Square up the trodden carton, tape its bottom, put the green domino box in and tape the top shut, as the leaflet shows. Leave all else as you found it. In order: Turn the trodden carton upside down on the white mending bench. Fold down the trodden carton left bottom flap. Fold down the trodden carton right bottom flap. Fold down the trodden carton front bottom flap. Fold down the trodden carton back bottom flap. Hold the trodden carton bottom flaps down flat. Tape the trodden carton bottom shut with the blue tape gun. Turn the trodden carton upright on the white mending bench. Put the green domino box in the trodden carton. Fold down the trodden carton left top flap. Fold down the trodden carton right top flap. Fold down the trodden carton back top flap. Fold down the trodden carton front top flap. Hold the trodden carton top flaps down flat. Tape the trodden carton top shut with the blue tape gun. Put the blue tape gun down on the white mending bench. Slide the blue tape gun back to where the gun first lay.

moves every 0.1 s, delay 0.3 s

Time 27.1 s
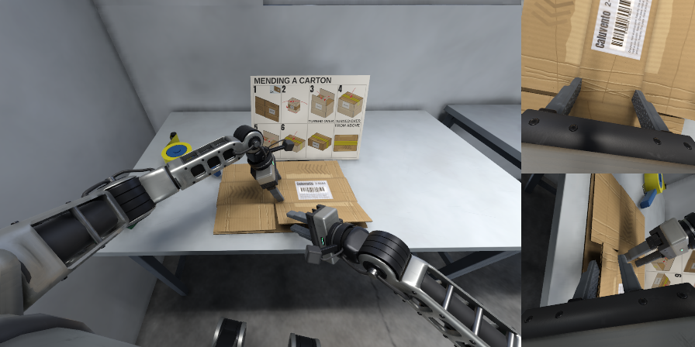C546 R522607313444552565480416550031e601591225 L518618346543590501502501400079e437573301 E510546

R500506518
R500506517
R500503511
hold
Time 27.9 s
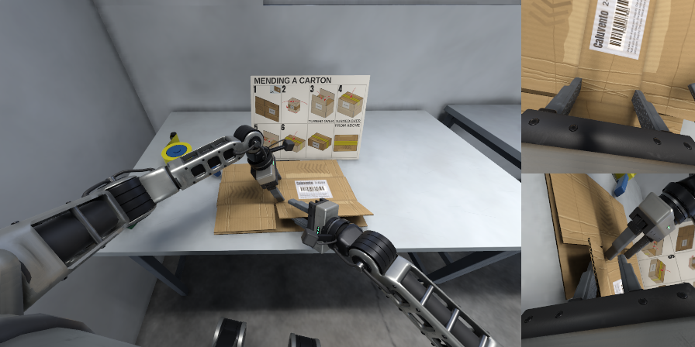C546 R523609322445542572498413549031e596594225 L518618346543590501502500400079e437573301 E510546

R500501501493500500500 L499505497
R500497502493500500500 L499502496
R500499501495500500500 L499490496
R500499501497500500500 L497476499
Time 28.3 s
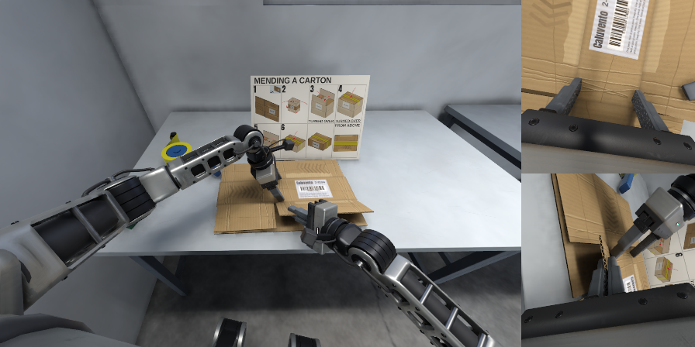C546 R523611321446547570498416555003e596594226 L518617346543590501502500400079e437573301 E510546

R503494501496500500500 L482471510501500498500
R505485502494500500500 L465475520500499496500
R508474504491501499500 L456478524500499494500
R510466505488501499500 L458476524500500492500
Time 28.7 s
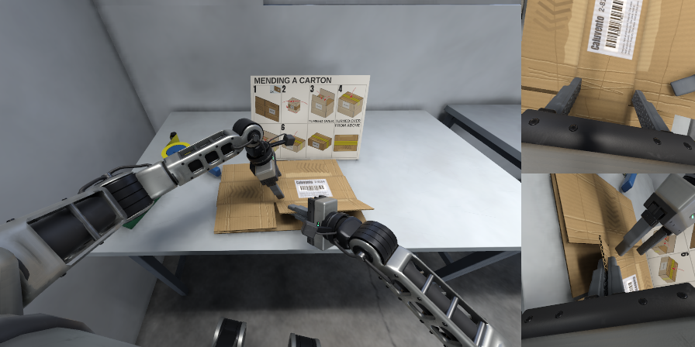C546 R523610322446551567497420560003e596593229 L517611346543590501502500400080e436571302 E510546

R510457507486500500500 L460473523499503489500
R509450511484500500500 L463470523498506486500e485492498
R505448513483500499500 L468468521498508483500
R501450515483500499500 L472468518498510482500
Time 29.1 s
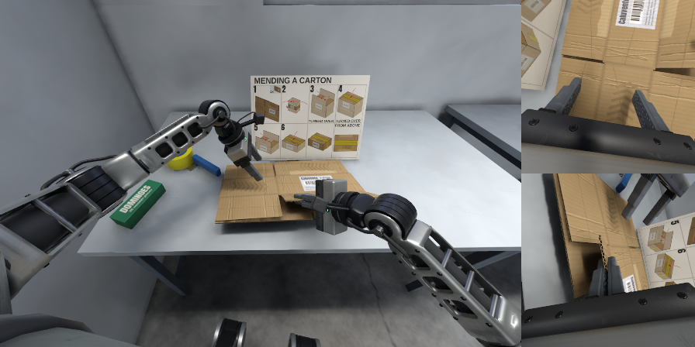C546 R527595324446562558497430572003e600588242 L497599357554584500501499400080e423566302 E510546

R499453516484500499500e484470554 L474467516499510481500
R499455517484500500500 L478467513499510481500
R499459518484500500500 L495474501499508485500
R499463519484500499500e486457538 L512482489499506490500
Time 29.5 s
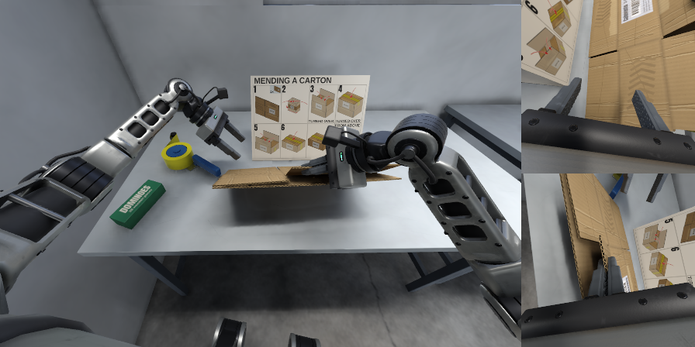C546 R528576329447573543496448585003e598579260 L485587364571570491489498401080e421563302 E510546

R499468519485500499500e491452532 L513491488
R499472520485500499500e493450526 L505497495500501499500
R500478521485501499500e489453522
R500483521485501499500e485457518
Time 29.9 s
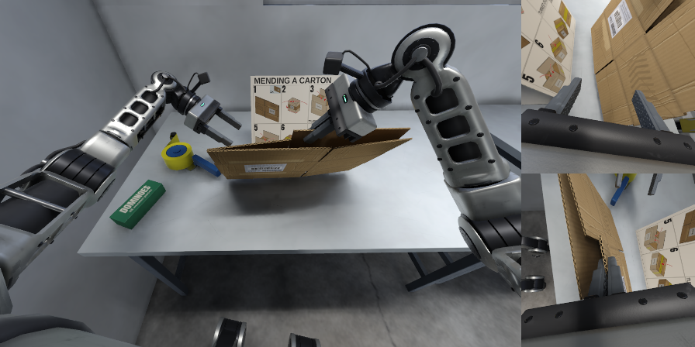C546 R528558338448583520495473596003e590558282 L485577363582555482478500402080e422560304 E510546

R499488519485501500500e480462516
R500492516486500500500e477466514
R500497510491501499500e485477508
Re495493502
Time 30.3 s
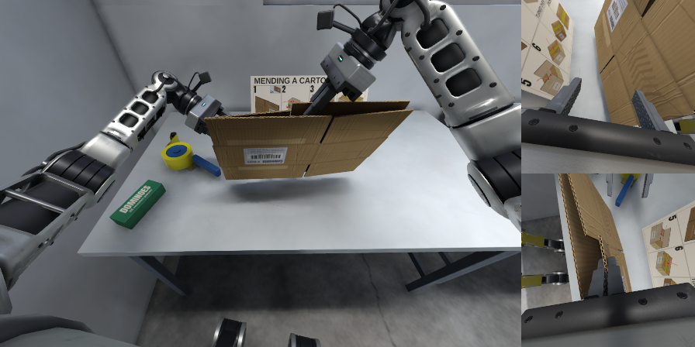C546 R527550346449586500495497600003e584539291 L485577363582555482478500402080e422561304 E510546

hold
hold
hold
hold
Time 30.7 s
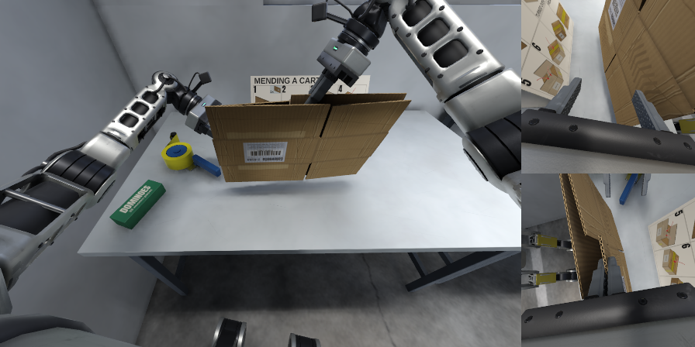C546 R527550349450586494496505600003e580534293 L485577363582555482478500402080e422561304 E510546

R500496500 L500496496509500500500
R499493500500499499500 L500492490517500500500
R498494500 L500496477514500500500
R497498500 L502503464
R496500500 L506508454
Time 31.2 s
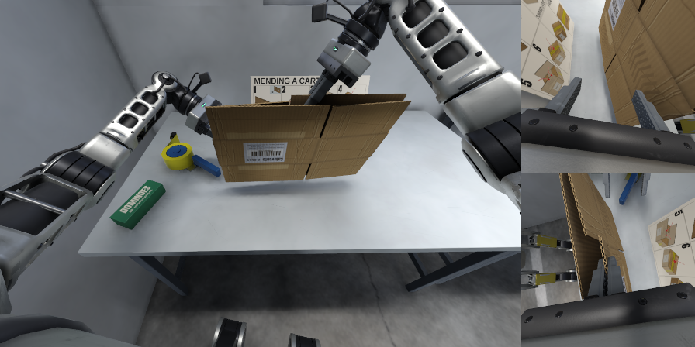C546 R527549349450586494496505600003e579533293 L485576361582556487478508403080e418563301 E510546

R492499500500501500500 L510509449499500500500e477517470
R489498500 L516510448499496500500e479517469
R486498501 L523509451500492499500
R484499501 L529508458500489498500
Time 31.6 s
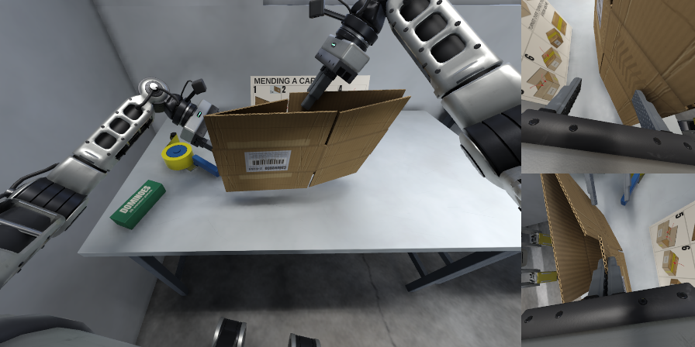C546 R525548349451587492494506600003e577532293 L487577346582557492479517404080e407570289 E510546

R482499501501502501500 L533506468500485497500
R480500502 L531504481500481496500
R479500503 L528501492500477495500
R478500503501502501500 L521499501500474495500e517523488
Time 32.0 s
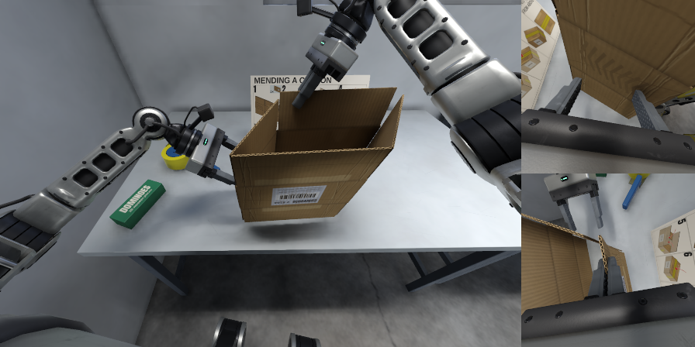C546 R519548348451587492494506600003e573531294 L497581327583556504493517402080e401575278 E510546

R479499502500502501500 L515498507500472494500
R480499502499502501500 L508497511500474495500
R480500502499502501500 L503498512500479496500
R482500501 L501499512500485497500
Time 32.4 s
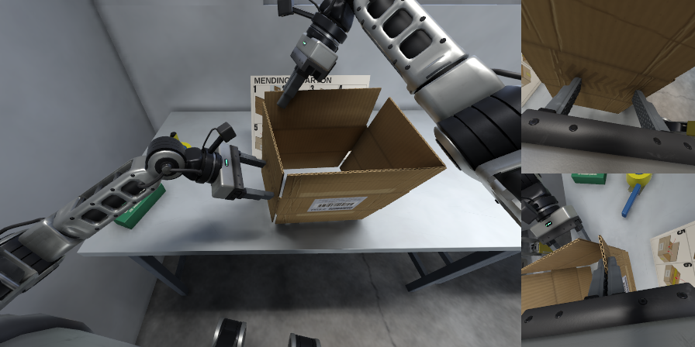C546 R511548350451587494496505600003e568530295 L508581324580551533528516406080e407584273 E510546

R484500501499501501500 L501499511500491498500
R486500501499501501500 L497499508
R488501501 L493500505
R490500500499501501500 L492501503501501501500
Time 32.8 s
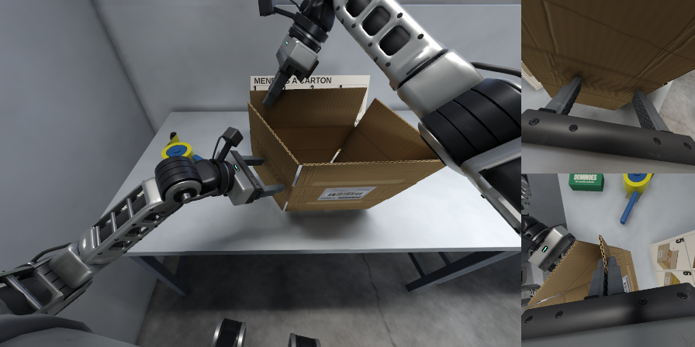C546 R503548351451587495498504600003e562528296 L509581329571546554554514417080e415591269 E510546

R493500500499501501500 L495500502
R496500501 L496501503
R497500502499501501500 L498501503500502500500
L498501503
